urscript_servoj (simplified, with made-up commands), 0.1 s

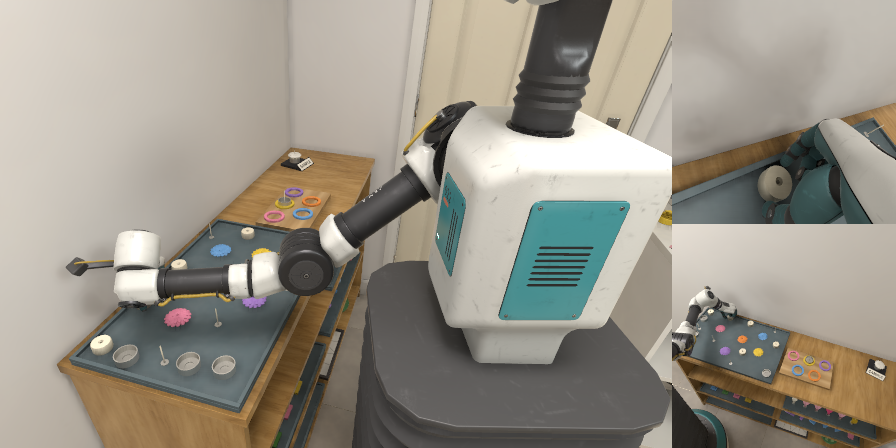R joints 46 -7 44 -42 -73 78, 646 -251 35, 8 0 -100, 41 -91 3, 27, tips 15 18 125, 15 75 126, 6 44 74, -9 40 66, -21 39 59. Torso joints 358. Base. Camera 234 415 650, -3 -85 -52, -100 1 4
servoj([0.7947, -0.1229, 0.7642, -0.7304, -1.2768, 1.3696])
rq_move(184)
set_thumb([0.015, 0.018, 0.125])
set_index([0.015, 0.075, 0.126])
set_middle([0.006, 0.044, 0.074])
set_ring([-0.009, 0.040, 0.066])
set_little([-0.021, 0.039, 0.059])
set_torso([0.358])
set_base([0.000, 0.000, 0.0000])

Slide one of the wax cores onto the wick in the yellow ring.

rq_move(239)
set_thumb([0.015, 0.025, 0.125])
set_index([0.015, 0.068, 0.126])
set_ring([-0.010, 0.040, 0.066])
set_base([0.000, 0.000, 0.0001])
